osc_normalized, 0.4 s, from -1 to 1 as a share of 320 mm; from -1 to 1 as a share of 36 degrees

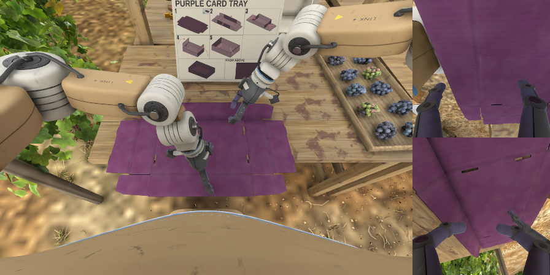R 443 -82 100, -9 44 -89, -96 20 19, 47, tips 0 -32 130, 0 32 131. L 277 -13 45, 0 -31 -95, 100 -1 0, 126, tips 0 74 146, 0 -74 147. Base. Head 0 60. Camera 75 0 579, 50 0 -87, 0 -100 0

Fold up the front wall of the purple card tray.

[0.015, -0.001, -0.007, 0.001, 0.005, 0.000, 0.24, 0.000, 0.000, 0.000, 0.000, 0.000, 0.000, 0.013, -0.002, -0.004, 0.001, 0.009, 0.000, -1.00, 0.000, 0.000, 0.000, 0.000, 0.000, 0.000, 0.003, 0.000, 0.000, 0.000, 0.000]
